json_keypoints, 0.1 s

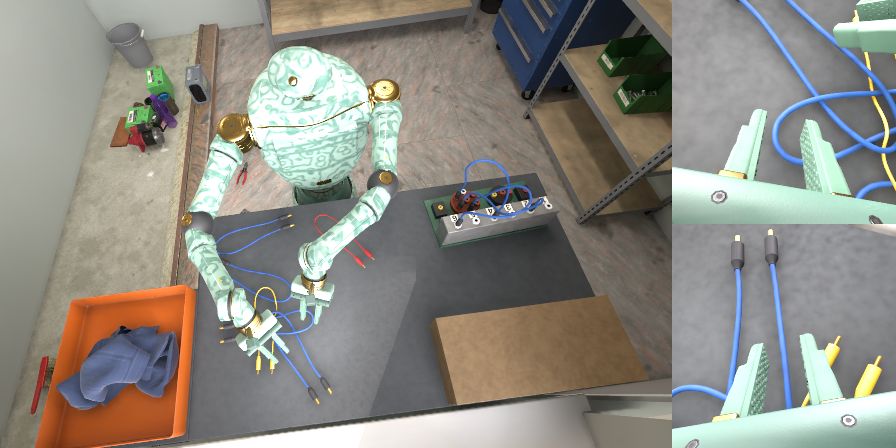R 753 -251 48, 58 32 -75, 49 -87 1, 28. L 677 -147 50, 53 -30 -80, -49 -87 0, 30. Base. Camera 903 -52 1028, -45 4 -89, 23 97 -7
{"right": {"points": [683.4, -289.4, 137.9, 740.7, -229.5, 47.7, 764.6, -271.6, 48.0]}, "left": {"points": [613.3, -111.3, 145.5, 664.2, -169.0, 50.0, 689.0, -125.1, 50.1]}, "base": [0.0, 0.0, 0.000]}

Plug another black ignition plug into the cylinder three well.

{"right": {"points": [688.5, -280.7, 126.9, 745.9, -220.9, 36.8, 769.8, -263.0, 37.1]}, "left": {"points": [616.9, -110.7, 134.6, 668.0, -168.3, 39.2, 692.8, -124.4, 39.3]}, "base": [0.1, -0.1, 0.000]}
